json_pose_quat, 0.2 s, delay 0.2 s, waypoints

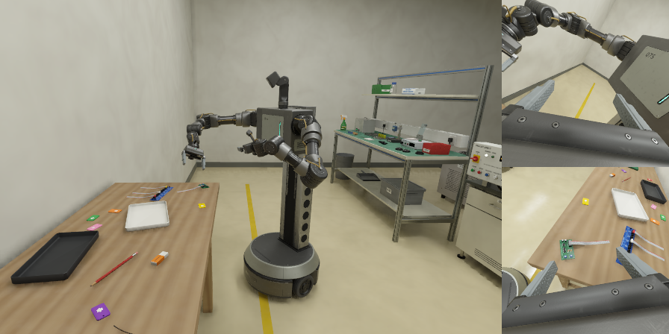R 638 -73 107, 31 74 -60, 93 -9 36, 110. L 377 98 227, -27 -96 -12, -94 23 25, 110. Base. Camera 1234 1374 513, -55 -80 -26, -83 56 2
{"right": {"position": [0.638, -0.073, 0.107], "rotation": [0.154, -0.608, -0.657, -0.420], "gripper": 0.110}, "left": {"position": [0.377, 0.098, 0.227], "rotation": [0.576, 0.526, -0.532, 0.329], "gripper": 0.110}, "base": [0.000, 0.000, 0.000]}

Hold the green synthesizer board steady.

{"right": {"position": [0.638, -0.071, 0.104], "rotation": [0.157, -0.611, -0.653, -0.419], "gripper": 0.105}, "left": {"position": [0.418, 0.084, 0.207], "rotation": [0.504, 0.645, -0.467, 0.335], "gripper": 0.096}}
